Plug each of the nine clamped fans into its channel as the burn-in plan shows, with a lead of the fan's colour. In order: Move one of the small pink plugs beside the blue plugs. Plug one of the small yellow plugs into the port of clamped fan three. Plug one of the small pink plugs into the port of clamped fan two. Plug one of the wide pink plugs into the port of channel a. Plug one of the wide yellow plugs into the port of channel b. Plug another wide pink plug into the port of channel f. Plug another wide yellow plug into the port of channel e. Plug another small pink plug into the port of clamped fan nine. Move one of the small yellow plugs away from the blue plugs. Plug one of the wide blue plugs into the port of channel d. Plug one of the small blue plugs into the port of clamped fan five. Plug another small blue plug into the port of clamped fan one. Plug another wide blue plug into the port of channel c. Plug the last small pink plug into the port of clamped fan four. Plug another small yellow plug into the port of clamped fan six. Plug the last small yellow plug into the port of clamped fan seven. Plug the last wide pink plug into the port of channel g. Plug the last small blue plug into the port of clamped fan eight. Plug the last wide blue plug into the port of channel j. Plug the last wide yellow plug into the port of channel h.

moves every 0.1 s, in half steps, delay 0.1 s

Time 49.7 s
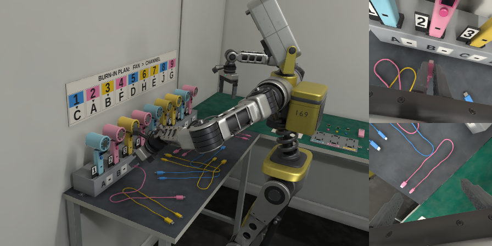C523 R566649710500600500454500589110e638597710 L456680561443576530546500589011e521610487

L500502500
hold
L500498500
L492490503
L483480509500500502500
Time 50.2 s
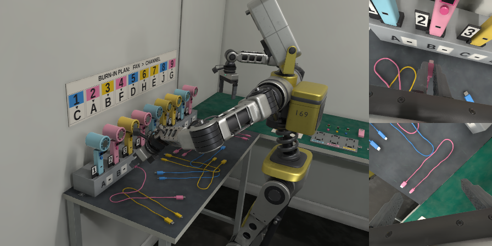C523 R566649710500600500454500589110e638597710 L456679561443577530546500589011e520610487

L474472513501500504500
L470470515503500504500
L474480515
L476492512
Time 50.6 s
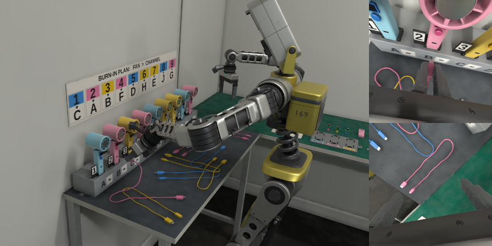C523 R566649710500600500454500589110e638597710 L450674564441575530546500589011e518610489

L481498509
L487500506
L489500504
L489500504
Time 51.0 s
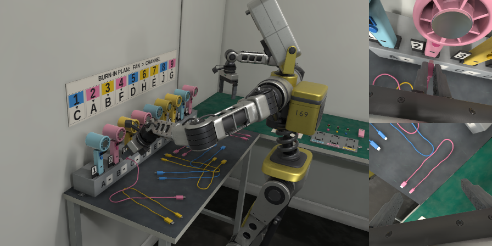C523 R566649710500600500454500589110e638597710 L447673566441575530546500589011e517610491

L489500506e491496510
L489500506
L491500506
L491500506
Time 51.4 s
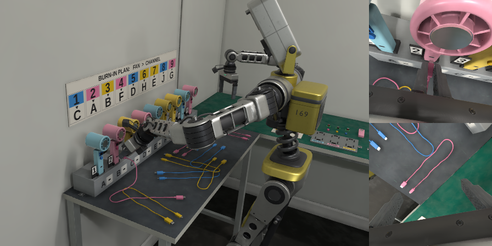C523 R566649710500600500454500589110e638597711 L444673567441575530546500589011e515610493

L489500506
L489500506
L491500506
L490498504
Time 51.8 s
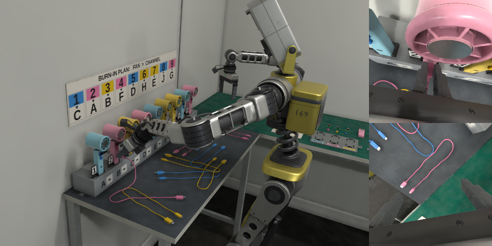C523 R566649710500600500454500589110e638597710 L443674568442576530546500589011e514611495

hold
hold
L498498500
L504498497
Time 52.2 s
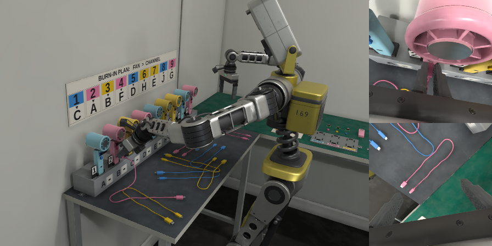C523 R566649710500600500454500589110e638597710 L443674568442576530546500589011e514611495

L507500495
L509500494
hold
hold
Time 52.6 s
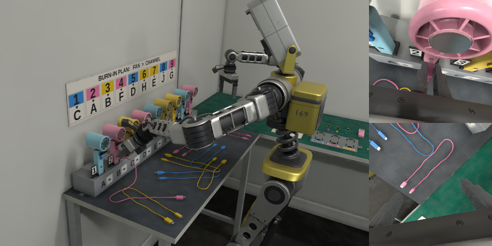C523 R566649710500600500454500589110e638597710 L444673567441575531546500589011e515610494

hold
L494502503
L489500506
L485500509
L487500506
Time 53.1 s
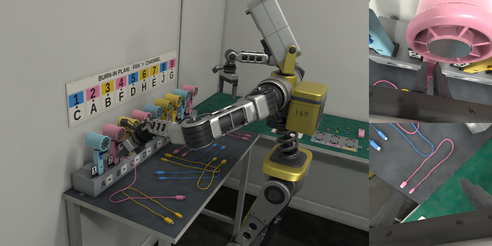C523 R566649710500600500454500589110e638597710 L443673568442575530546500589011e514611494

L485500507
L483500507
hold
hold
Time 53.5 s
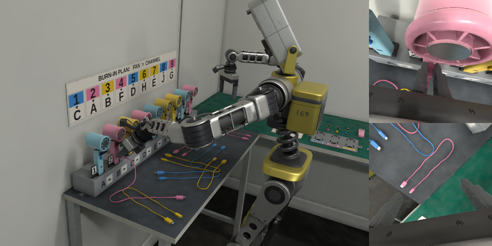C523 R566649710500600500454500589110e638597710 L443673568443576530546500589011e513611495

L490500504
L500500498
L504500497
L508500497
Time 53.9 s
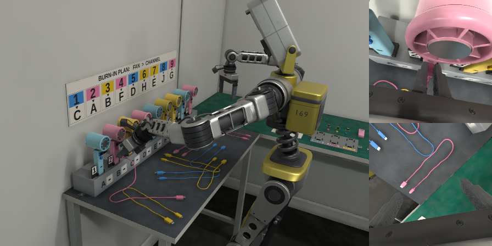C523 R566649710500600500454500589110e638597710 L443673568441575531546500589011e514611494

hold
L502500498
hold
hold
L511502496
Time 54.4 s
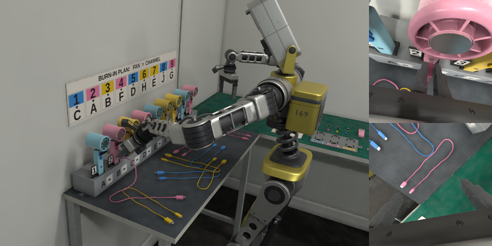C523 R566649710500600500454500589110e638597711 L444673568441575530546500589011e515611494

L521504490
L522506486
L526508485
L534518484
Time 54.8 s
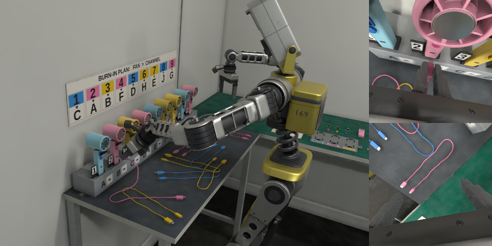C523 R566649710500600500454500589110e638597710 L447674566441575530546500589011e516610491

L539526481
L535524482
L528518485
L515510493
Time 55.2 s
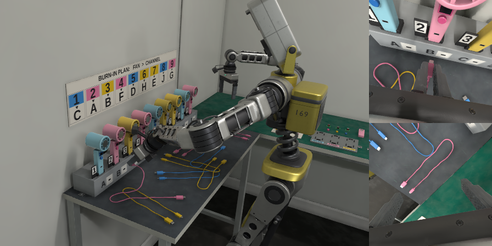C523 R566649710500600500454500589110e638597710 L456679561441575530546500589011e521610487

hold
hold
L500500500
hold
L502502502500508500500
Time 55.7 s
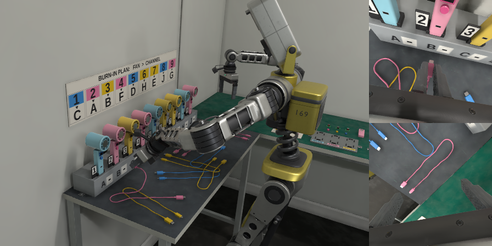C523 R566649710500600500454500589110e638597710 L457680561441575530546500589011e521610486

L505508503500520500500
L509514505498534500500
L514516508498546500500
L514516508500544498500e496486501
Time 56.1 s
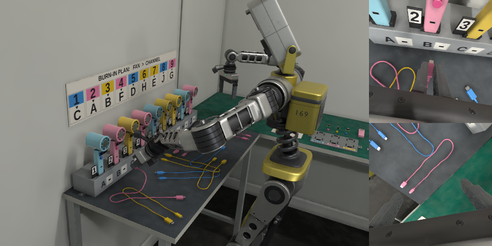C523 R566649710500600500454500589110e638597710 L458682562449576541562501578011e522609485

L509512507500538500500
L507510507500538500500
L511514506498538500500
L509514507498538500500
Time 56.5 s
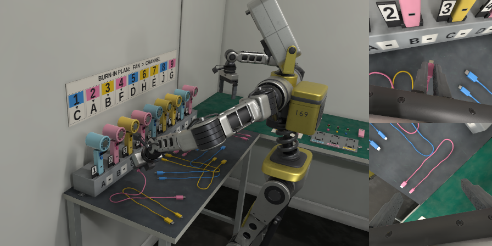C523 R566649710500600500454500589110e638597710 L460685563463576554583500556011e521607486

L511516506498538500500
L512514508500540500500e495524509
L516518509500550498500
L518522511500560500500
